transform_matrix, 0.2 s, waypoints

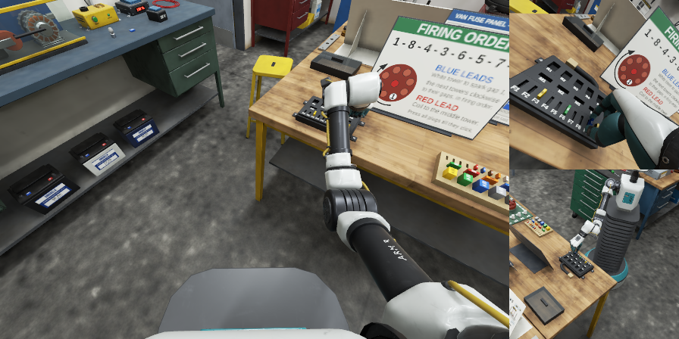R 658 -337 53, 3 -2 -100, 82 -57 4, 5, tips 16 33 124, 16 60 125, 7 45 63, -10 43 56, -22 42 51. Base. Camera 101 -3 531, 59 -1 -81, -1 -100 0
matrix: 0.575 0.817 0.031 0.658 0.818 -0.575 -0.019 -0.337 0.002 0.036 -0.999 0.053; gripper: 0.005; thumb: 0.016 0.033 0.124; index: 0.016 0.060 0.125; middle: 0.007 0.045 0.063; ring: -0.010 0.043 0.056; little: -0.022 0.042 0.051
base: 0.000 0.000 0.000

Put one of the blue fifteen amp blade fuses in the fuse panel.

matrix: 0.575 0.817 0.025 0.656 0.818 -0.575 -0.018 -0.337 0.000 0.031 -1.000 0.046; gripper: 0.000; thumb: 0.021 0.070 0.104; index: 0.024 0.022 0.103; ring: -0.010 0.043 0.057; little: -0.021 0.042 0.051
